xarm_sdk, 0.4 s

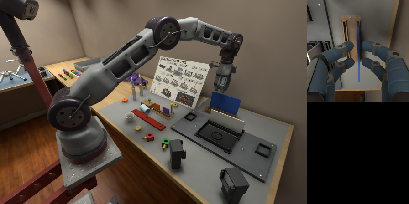R 1031 -149 921, 1 0 -100, 99 14 1, 13, tips 18 -15 147, 18 15 146, -18 15 146, -18 -15 146. Base. Camera 306 -517 1291, 48 71 -52, 81 -59 -6
arm.set_servo_cartesian([1031.0, -148.7, 920.9, 179.7, -0.1, 98.1])
arm.set_gripper_position(91)
arm.move_thumb(18.5, -14.7, 146.7)
arm.move_index(18.4, 14.8, 146.3)
arm.move_middle(-18.4, 15.0, 146.4)
arm.move_ring(-18.4, -15.0, 146.2)
base.move(0.0, 0.0, 0.0)

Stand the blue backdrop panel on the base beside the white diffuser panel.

arm.set_servo_cartesian([1032.5, -146.1, 904.3, 179.5, -0.1, 98.1])
arm.set_gripper_position(93)
arm.move_thumb(18.5, -14.7, 146.2)
arm.move_index(18.4, 15.1, 146.4)
arm.move_middle(-18.4, 15.3, 146.5)
arm.move_ring(-18.4, -15.4, 146.4)
